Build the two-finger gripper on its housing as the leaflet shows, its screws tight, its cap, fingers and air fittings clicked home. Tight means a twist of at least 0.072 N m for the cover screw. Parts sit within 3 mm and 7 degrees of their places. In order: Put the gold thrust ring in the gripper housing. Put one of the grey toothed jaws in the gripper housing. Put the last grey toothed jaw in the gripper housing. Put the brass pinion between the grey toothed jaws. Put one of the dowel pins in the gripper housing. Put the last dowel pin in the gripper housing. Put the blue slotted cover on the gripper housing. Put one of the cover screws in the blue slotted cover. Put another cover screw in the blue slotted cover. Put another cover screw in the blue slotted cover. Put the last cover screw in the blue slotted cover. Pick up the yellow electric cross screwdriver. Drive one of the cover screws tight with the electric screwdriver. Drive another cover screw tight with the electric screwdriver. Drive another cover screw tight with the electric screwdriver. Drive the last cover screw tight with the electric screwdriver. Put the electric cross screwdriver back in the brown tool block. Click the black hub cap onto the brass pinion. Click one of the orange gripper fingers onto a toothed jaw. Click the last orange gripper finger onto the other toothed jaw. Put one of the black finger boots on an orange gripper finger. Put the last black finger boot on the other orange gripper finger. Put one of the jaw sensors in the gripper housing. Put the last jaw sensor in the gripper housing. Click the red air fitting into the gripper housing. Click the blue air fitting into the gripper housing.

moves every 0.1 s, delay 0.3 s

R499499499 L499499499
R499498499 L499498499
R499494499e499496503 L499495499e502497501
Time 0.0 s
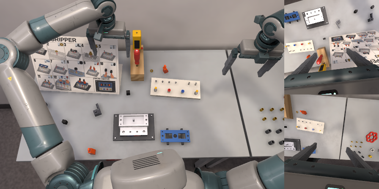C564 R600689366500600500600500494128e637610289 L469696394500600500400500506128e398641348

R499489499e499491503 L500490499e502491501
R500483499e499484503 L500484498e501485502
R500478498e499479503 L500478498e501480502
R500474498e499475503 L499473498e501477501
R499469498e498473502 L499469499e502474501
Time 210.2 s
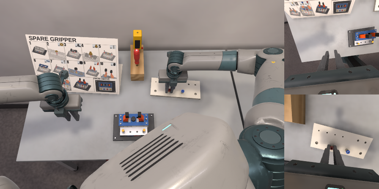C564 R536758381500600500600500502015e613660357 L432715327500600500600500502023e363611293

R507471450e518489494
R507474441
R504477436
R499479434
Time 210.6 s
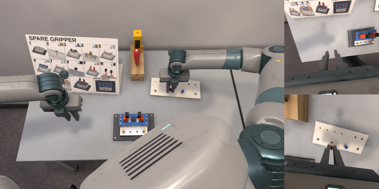C564 R537750377500600501600500502015e616657356 L432715327500600500600500502023e363611293

R490480435
R480482438
R467485444e461520514
R456489451
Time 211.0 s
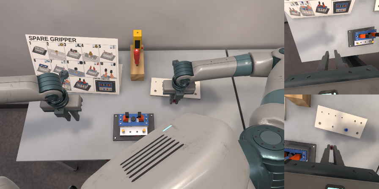C564 R539742359499600501600501502015e622655353 L432715327500600500600500502023e363611293

R446493462
R440498470
R437505478e425525512
R439511483
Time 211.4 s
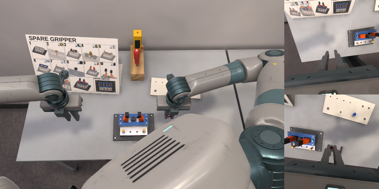C564 R530736337500600501600500502015e612662356 L432715327500600500600500502023e363611293

R447519488
R458525492
R473528495
R485527497
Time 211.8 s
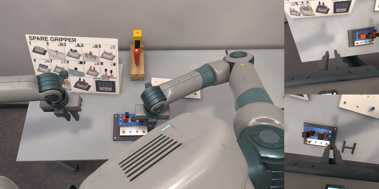C564 R508737328500600500600500502015e586671361 L432715327500600500600500502023e363611293

R494518498
R499509499
hold
hold
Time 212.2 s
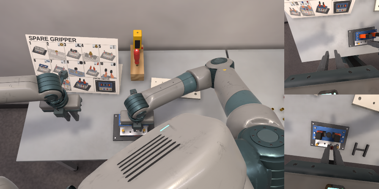C564 R496746326500600500600500502015e574678358 L432715327500600500600500502023e363611293

hold
hold
hold
R502499499
hold
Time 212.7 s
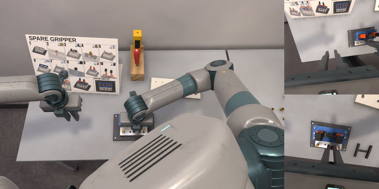C564 R496749326500600500600500502015e574679357 L432715327500600500600500502023e363611293

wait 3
R501501499
R501502499
R501504499
R501505499
R501506499
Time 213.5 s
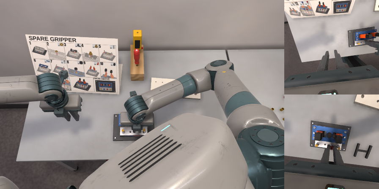C564 R496749326500600500600500502015e575679357 L432715327500600500600500502023e363611293

R501507499
R502507499
R502507499
R502506499
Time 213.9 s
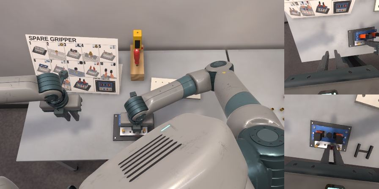C564 R496751326500600500600500502015e575680357 L432715327500600500600500502023e363611293

R502508499e499500500
R502510499
R502512499
R502514499
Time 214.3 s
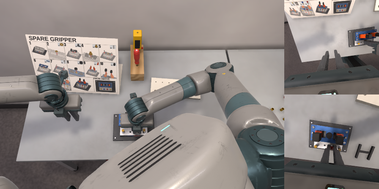C564 R496752326499600501600501502015e575681356 L432715327500600500600500502023e363611293

R501500500
hold
hold
hold
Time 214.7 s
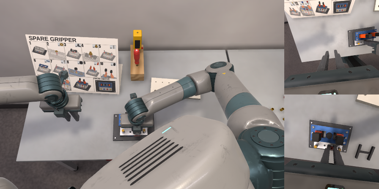C564 R496753326499600501600501502015e575681356 L432715327500600501600500502023e363611293

hold
hold
R501497499
R501496499
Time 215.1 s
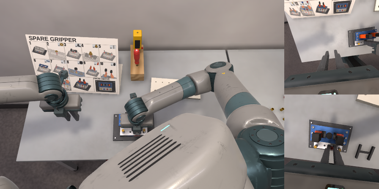C564 R496753326500600500600500502015e575681356 L432715327500600500600500502023e363611293

hold
hold
hold
R501499499
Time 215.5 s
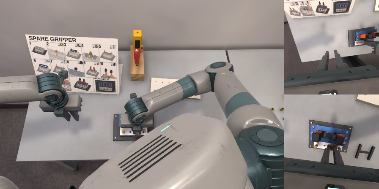C564 R496753326500600500600500502015e575681356 L432715327500600500600500502023e363611293

hold
hold
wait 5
R501499499500500500510
R501499499500500500508
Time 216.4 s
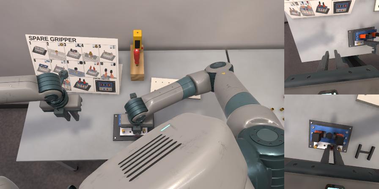C564 R496753326500600500600500502015e575681356 L432715327500600500600500502023e363611293

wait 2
R501497500
R501486500
R503472500
R508458501
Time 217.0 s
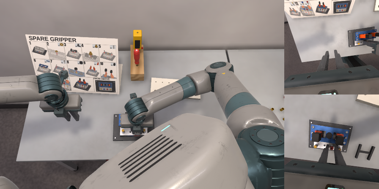C564 R496753326500600500600500502023e575681356 L432715327500600500600500502023e363611293

R517451504
R533455511e529470514
R547465517e547467510
R558480523
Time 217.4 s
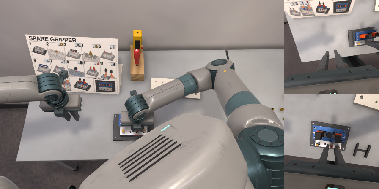C564 R496747326499600500600501502023e575678358 L432715327500600500600500502023e363611293

R561491526
R562501530
R558507534500500499504
R554513539
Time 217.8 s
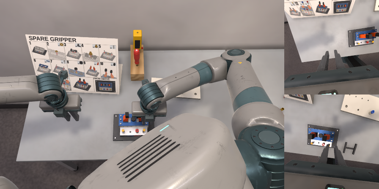C564 R510732331499600501600501502023e589668362 L432715327500600500600500502023e363611293

R549517543e551477481
R544519548500500500500e541479483
R540521551e531482486
R535522553
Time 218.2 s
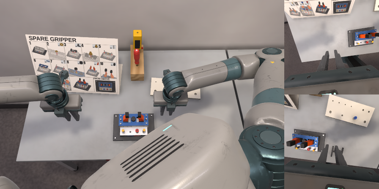C564 R531734343500600500600500502027e614660356 L432715327500600500600500502023e363611293

R531523552
R526521549
R521520543501500500508
R516517535
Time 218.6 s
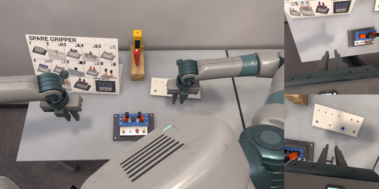C564 R543740358500600500600500502027e627653351 L432715327500600500600500502023e363611293

R511514526
R506508515
R503503506
hold
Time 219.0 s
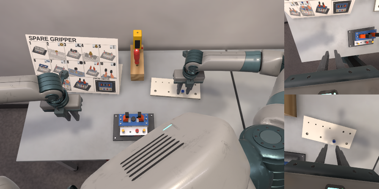C564 R552748375500600500600500502035e628653349 L432715327500600500600500502023e363611293

hold
hold
hold
hold
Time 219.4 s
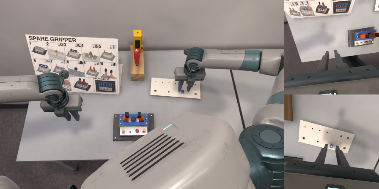C564 R555751381500600500600500503035e628653350 L432715327500600500600500502023e363611293

hold
hold
R499499499
hold
hold
R499499499
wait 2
R500500498
R500507498
R499514498
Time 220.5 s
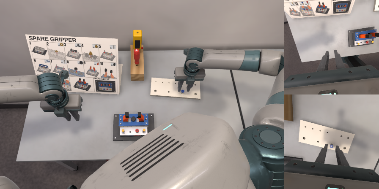C564 R554751381500600500600500502035e628653350 L432715327500600500600500502023e363611293

R499517498
R499515499500500500500
R500509499
hold
hold
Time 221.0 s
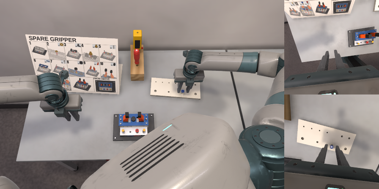C564 R554755380500600500600500503035e627655350 L432715327500600500600500502023e363611293

hold
R500499499500500500474
hold
hold
hold
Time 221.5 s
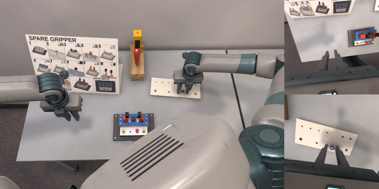C564 R554758380500600500600500502035e626657349 L432715327500600500600500502023e363611293

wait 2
R500489499
R499479496e503489503
R497470483
R493469465
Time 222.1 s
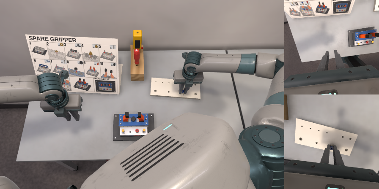C564 R554758380500600500600500502015e626657350 L432715327500600500600500502023e363611293

R489472449
R486476440
R483480437
R479482437e490508504
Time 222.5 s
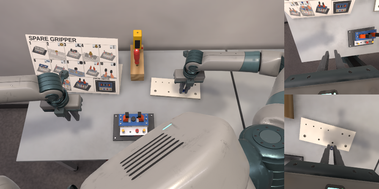C564 R553751378500600500600500502015e629653349 L432715327500600500600500502023e363611293

R474484439
R468486441
R460488446
R453490451
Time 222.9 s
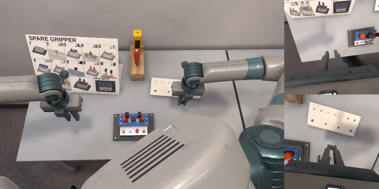C564 R548742355500600501600500502015e630654348 L432715327500600500600500502023e363611293

R446492460
R440494469e427529521
R436497478e423525519
R434501484e423521515
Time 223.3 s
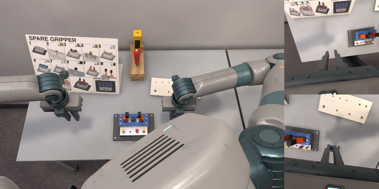C564 R535738336500600500600500502015e618662353 L432715327500600500600500502023e363611293

R434505489e427519508
R436510493e433516503
R443515497
R454521498
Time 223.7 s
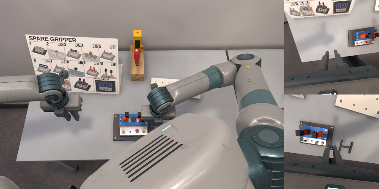C564 R517737328500600500600500502015e592672359 L432715327500600500600500502023e363611293

R469524499
R482524499
R493517500
R498508500
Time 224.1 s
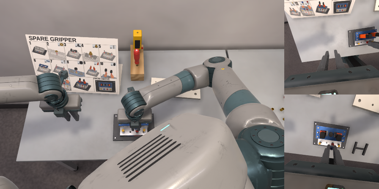C564 R493742326501600500600499502015e570677359 L432715327500600500600500502023e363611293

hold
hold
hold
hold
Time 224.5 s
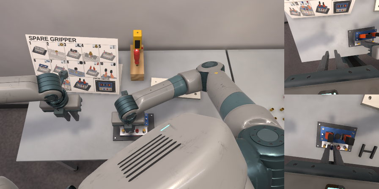C564 R488748326500600500600500502015e567681357 L432715327500600500600500502023e363611293

hold
R502499500
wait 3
R501500499
R501501499
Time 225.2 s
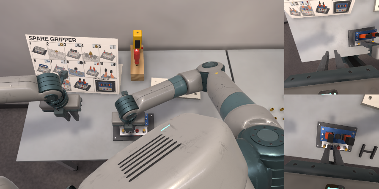C564 R488749326500600500600500502015e567681357 L432715327500600500600500502023e363611293

R501503499
R501505499
R501506499
R501506499
R501506499
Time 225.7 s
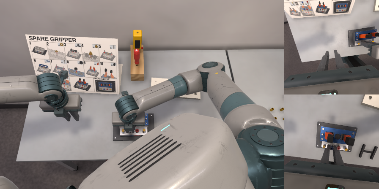C564 R488749326500600500600500502015e567681357 L432715327500600500600500502023e363611293

R501506499
R501506499
R501506500
R501508500
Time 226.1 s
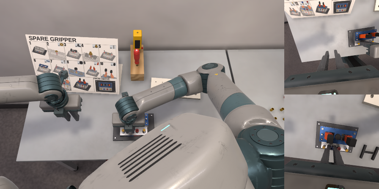C564 R488751326500600500600500502015e567682356 L432715327500600500600500502023e363611293

R501510500
R501512500
R501499500
hold
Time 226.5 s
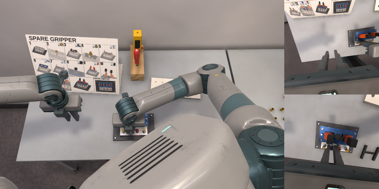C564 R488752326500600500600500503015e567683355 L432715327500600501600500502023e363611293

hold
hold
hold
hold
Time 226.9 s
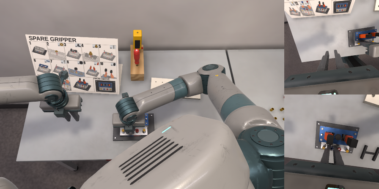C564 R488753326500600500600500503015e568683355 L432715327500600500600500502023e363611293

R501498499
R501497499
hold
hold
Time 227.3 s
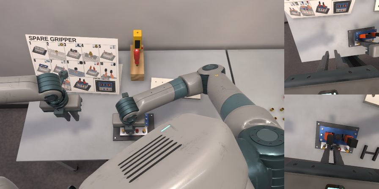C564 R488753326500600500600500502015e568683355 L432715327500600501600500502023e363611293

hold
R501499499
hold
hold
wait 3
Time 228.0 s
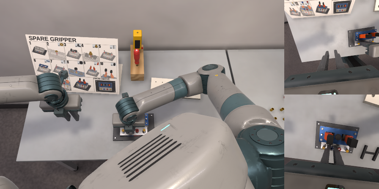C564 R488753326500600500600500502015e568683355 L432715327500600500600500502023e363611293

hold
hold
R501499499500500500510
R501499499500500500507
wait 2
R501497500
R501487500
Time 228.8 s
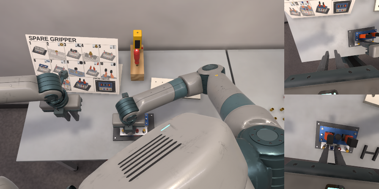C564 R488753326500600500600500503022e568683355 L432715327500600500600500502023e363611293

R505476499
R520468497
R537467496
R553467496e545481508
R559468498500500499508e552478507
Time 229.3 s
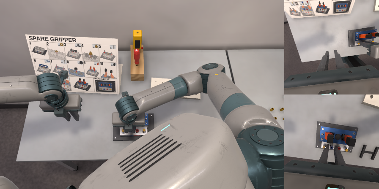C564 R488750326500600500600500503022e568682356 L432715327500600500600500502023e363611293

R562468503e557473506
R560469509500500499512e561469503
R558469517
R554469525499500499510
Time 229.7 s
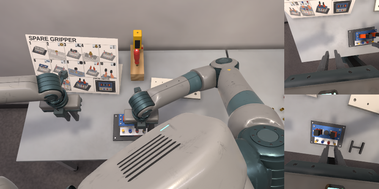C564 R503738325499600500600501502028e581676359 L432715327500600500600500502023e363611293

R550469533
R545471538500500500510
R538474539500500500500
R532477536500500500520
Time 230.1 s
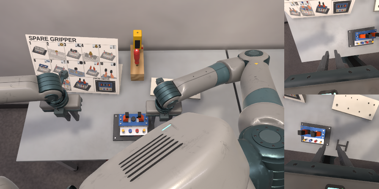C564 R523727330500600500600500503050e603665359 L432715327500600500600500502023e363611293

R524481531
R518486524
R510492514
hold
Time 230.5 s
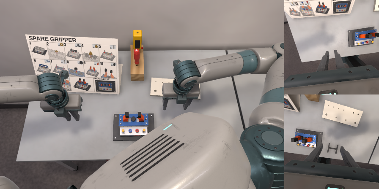C564 R537718343499600500600501503080e621651355 L432715327500600500600500502023e363611293

hold
R500499499
hold
hold
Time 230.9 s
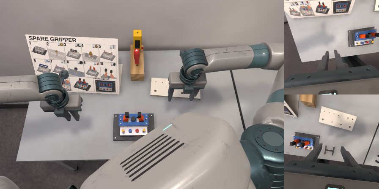C564 R542714350499600500600501503080e627646353 L432715327500600500600500502023e363611293

hold
R499499498
hold
hold
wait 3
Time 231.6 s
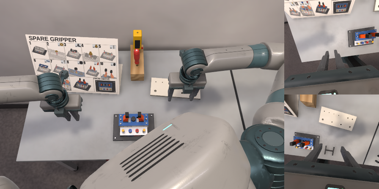C564 R542714350500600500600500503080e627646353 L432715327500600500600500502023e363611293

hold
hold
hold
hold
